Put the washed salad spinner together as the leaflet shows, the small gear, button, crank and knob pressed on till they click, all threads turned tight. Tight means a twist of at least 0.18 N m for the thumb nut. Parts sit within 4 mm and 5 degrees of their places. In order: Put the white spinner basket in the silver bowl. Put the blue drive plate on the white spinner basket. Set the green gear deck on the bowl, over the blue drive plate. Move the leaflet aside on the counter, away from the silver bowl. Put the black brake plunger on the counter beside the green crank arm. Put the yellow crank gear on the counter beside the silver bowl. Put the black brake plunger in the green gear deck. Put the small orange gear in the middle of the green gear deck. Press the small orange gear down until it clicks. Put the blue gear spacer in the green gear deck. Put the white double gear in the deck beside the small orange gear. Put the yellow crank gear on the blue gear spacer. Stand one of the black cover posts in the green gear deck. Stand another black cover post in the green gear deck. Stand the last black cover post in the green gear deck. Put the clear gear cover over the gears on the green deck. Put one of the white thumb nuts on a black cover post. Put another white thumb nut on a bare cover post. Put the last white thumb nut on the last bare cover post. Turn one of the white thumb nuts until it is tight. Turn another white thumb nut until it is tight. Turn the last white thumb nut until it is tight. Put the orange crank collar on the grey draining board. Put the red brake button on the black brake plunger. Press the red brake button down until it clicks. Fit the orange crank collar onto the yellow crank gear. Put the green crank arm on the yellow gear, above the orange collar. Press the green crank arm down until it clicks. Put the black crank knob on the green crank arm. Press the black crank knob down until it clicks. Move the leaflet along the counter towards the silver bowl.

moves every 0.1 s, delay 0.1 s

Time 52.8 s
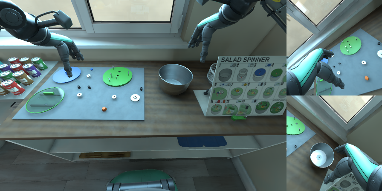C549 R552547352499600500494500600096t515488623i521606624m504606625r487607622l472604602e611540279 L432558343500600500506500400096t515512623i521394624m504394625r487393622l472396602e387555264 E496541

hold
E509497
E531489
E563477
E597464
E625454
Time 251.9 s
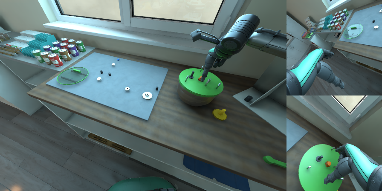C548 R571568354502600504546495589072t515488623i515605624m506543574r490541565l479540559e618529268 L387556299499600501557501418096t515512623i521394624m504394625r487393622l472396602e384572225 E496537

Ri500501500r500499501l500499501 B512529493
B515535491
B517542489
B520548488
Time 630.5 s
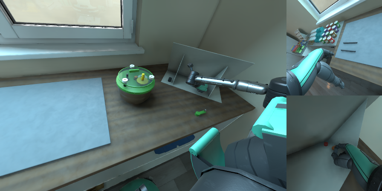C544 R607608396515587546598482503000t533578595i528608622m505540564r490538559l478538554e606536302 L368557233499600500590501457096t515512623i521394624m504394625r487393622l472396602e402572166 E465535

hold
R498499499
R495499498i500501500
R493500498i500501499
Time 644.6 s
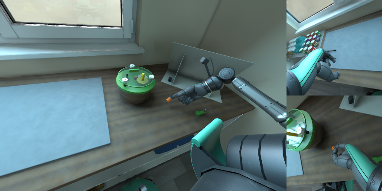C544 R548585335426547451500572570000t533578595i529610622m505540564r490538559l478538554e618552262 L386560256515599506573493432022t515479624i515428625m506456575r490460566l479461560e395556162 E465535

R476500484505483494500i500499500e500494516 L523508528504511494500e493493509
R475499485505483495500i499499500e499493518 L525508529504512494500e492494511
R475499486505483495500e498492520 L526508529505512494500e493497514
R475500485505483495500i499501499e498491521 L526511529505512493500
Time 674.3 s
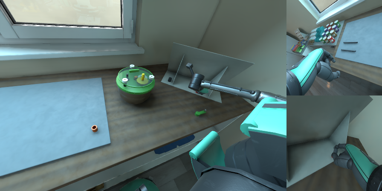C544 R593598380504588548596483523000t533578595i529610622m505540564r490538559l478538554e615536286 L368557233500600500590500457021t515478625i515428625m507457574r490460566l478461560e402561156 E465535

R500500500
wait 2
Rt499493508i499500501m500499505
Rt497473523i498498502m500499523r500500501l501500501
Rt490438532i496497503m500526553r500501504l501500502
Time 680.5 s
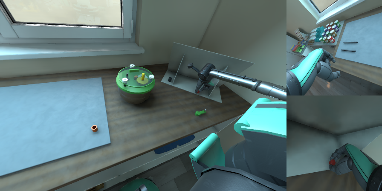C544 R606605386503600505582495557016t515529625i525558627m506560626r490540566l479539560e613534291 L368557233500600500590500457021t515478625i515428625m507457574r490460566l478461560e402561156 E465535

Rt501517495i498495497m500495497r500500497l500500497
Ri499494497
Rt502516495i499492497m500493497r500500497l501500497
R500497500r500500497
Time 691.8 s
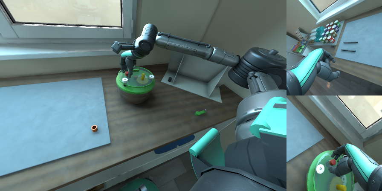C544 R487571365497600503443496582031t515524625i524570626m506569625r490540564l479539558e585528320 L368557233500600500590500457021t515478625i515428625m507457574r490460566l478461560e402561156 E465535

R501488500500500501500l500500501
R502485499
R502487499500499501500
R501492499i500499500
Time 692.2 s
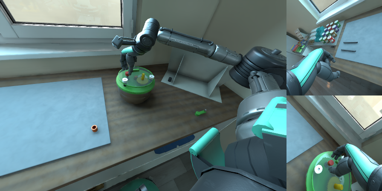C544 R487566364496600503443495582031t515524625i524570626m506569625r490540566l479539559e586527320 L368557233500600500590500457021t515478625i515428625m507457574r490460566l478461560e402561156 E465535

R501497500500500501500
hold
Rt500504500i500497500m500498500
Rt500506500i500494500m500496500
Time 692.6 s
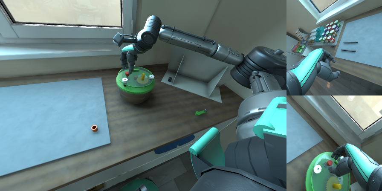C544 R487565364495600503443495582030t515524625i523569626m506569625r490540566l479539559e586527320 L368557233500600500590500457021t515478625i515428625m507457574r490460566l478461560e402561156 E465535

Rm500496500
Rt500505500i500494500m500495500
Rt500505500i500494500m500495500
Rt500505500i500494500
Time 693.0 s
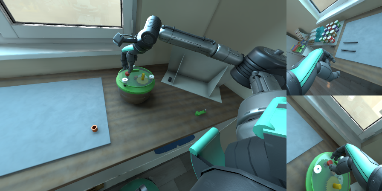C544 R487565364495600503443495582018t515531625i524562626m506564625r490540566l479539559e586527320 L368557233500600500590500457021t515478625i515428625m507457574r490460566l478461560e402561156 E465535

Rt500505500i500494500m500495500
Rt500505500i500494500m500495500
Rt500505500i500494500
Rt500505500i500494500m500495500
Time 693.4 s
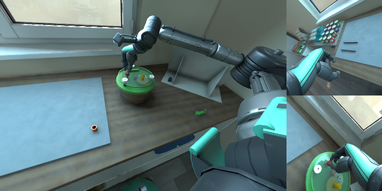C544 R487565364495600503443495582005t515537625i524555626m506558625r490540566l479539559e586527320 L368557233500600500590500457021t515478625i515428625m507457574r490460566l478461560e402561156 E465535

R500500500t500505499m500495500
R500502500t500505499m500495500
R500505500t500502500m501500500
R500506500t500506499i499497499m500499499r500500499
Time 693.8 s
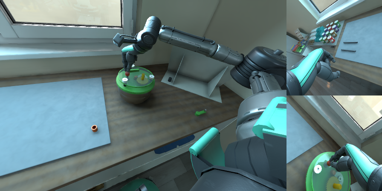C544 R487566364495600503443495582000t515541624i524551626m506553625r490540566l479539559e586527320 L368557233500600500590500457021t515478625i515428625m507457574r490460566l478461560e402561156 E465535

R500505500t501511497i498494498m500497498r500500497l500500498
Rt501515494i498492497m499494497l501500497
R501502500r500500497
Rt501510496i499495497m500497498r500500497l501501497
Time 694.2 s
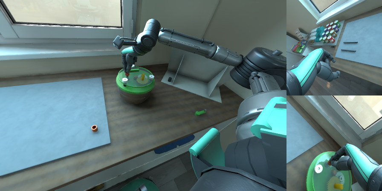C544 R487567364495600503443494582000t515544624i524550626m506552624r490540563l479539557e586528320 L368557233500600500590500457021t515478625i515428625m507457574r490460566l478461560e401561156 E465535

Rt501502499i499498499m501500500r500500497
Rt501505499i499497499m500499500r500500497l500500498
R500504500t501511496i498494498m500496498r500501498l500501498e499496500
R500506500t501514495i498493497m499495498r500501498e499497500
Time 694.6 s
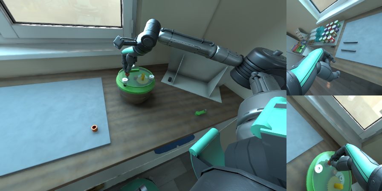C544 R487567364495600503443494582000t515543624i524551626m506552625r490540560l479540554e587528320 L368557233500600500590500457021t515478625i515428625m507457574r490460566l478461560e402561156 E465535

R500508501r500501498l500501498
R500510501t502513495r500501498l500501498
R500510502m500496498r500501498
hold
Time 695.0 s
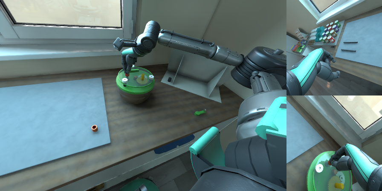C544 R487568365495600504443494582000t514544624i524550625m506551624r490541558l479541552e586527320 L368557233500600500590500457021t515478625i515428625m507457574r490460566l478461560e401561157 E465535

R500508503r499501499
R500506502r499501499l500500499
R500503502
R500502502r500501499
R500501502
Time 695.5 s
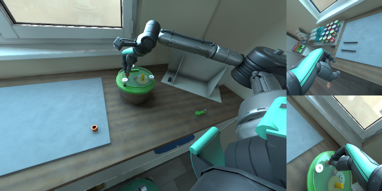C544 R487567364495600503443495582000t515544624i524550625m506551624r490542556l478542551e587527320 L368557233500600500590500457021t515478625i515428625m507457574r490460566l478461560e401561156 E465535

hold
hold
R500494500t501510496i498496498m500498498r500500501l500500501
R499486498t501497499i501506500m500507500r500498503l501498502
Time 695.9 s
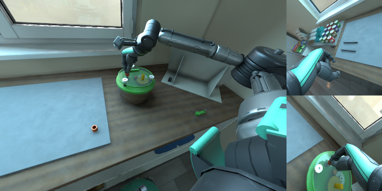C544 R487567364495600503443495582000t515544624i524550625m506551624r490543556l478542551e587527320 L368557233500600500590500457021t515478625i515428625m507457574r490460566l478461560e402561156 E465535

R495482491500502500500t500483501i500516501m500516501r500498505l501498505
R491485481500503500500t500478501i501518500m500517501r500498508l501498507
R487494471501505500500t500481501i500516500m500514501r500499507l500499506
R484504464500508500500t500490500i499508499
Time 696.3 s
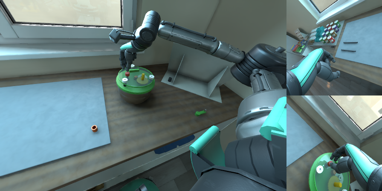C544 R485561360495600503445495583017t515532624i525563626m506565625r490541561l479539555e585525320 L368557233500600500590500457021t515478625i515428625m507457574r490460566l478461560e402561156 E465535

R481514458500511499500i499503500r500500502l500500502
R479519455500512499500i499501500e472494513
R479523453500514500500
R479524454500515500500
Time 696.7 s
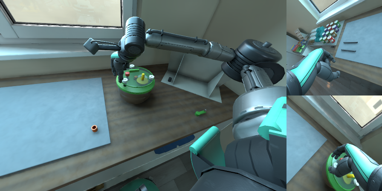C544 R478566344496600504457494590034t515523624i524571625m506572625r490540566l478539559e577524324 L368557233500600500590500457021t515478625i515428625m507457574r490460566l478461560e402561156 E465535

R479527454500515500500
R479526455500515500500e442502511
R480526456500513500500e442504507
R481524458500512500500e444508503
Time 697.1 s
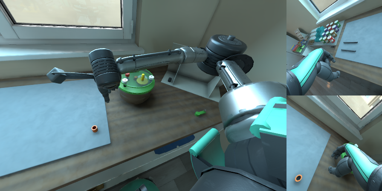C544 R470577325497600505477494597034t515522624i524571625m506572625r490540566l478539560e557525330 L368557233500600500590500457021t515478625i515428625m507457574r490460566l478461560e402561156 E465535

R484522463499509500500e450506498
R487520470499506500500e459497495
R491517480500504500500e469491494
R494514488500502500500e480490495
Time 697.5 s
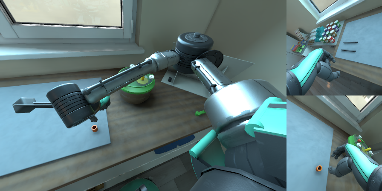C544 R463586309498600505490495599034t515522624i524571625m506572625r490540566l478539560e536526330 L368557233500600500590500457021t515478625i515428625m507457574r490460566l478461560e402561156 E465535

R498508494e490494497
Re498497499
R500500500
hold
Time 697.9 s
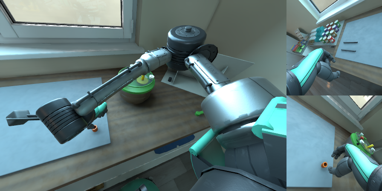C544 R462590306498600505492494600034t515522624i524571625m506572625r490540566l478539560e531523328 L368557233500600500590500457021t515478625i515428625m507457574r490460566l478461560e402561156 E465535

R500501500
R498506499
R496514498
R496522497
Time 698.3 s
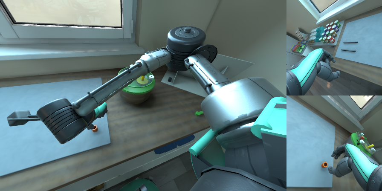C544 R461591306498600505492495600034t515522624i524571625m506572625r490540566l478539560e530524328 L368557233500600500590500457021t515478625i515428625m507457574r490460566l478461560e402561156 E465535

R496526497
R497524499
R499520499e494507499
R500513500
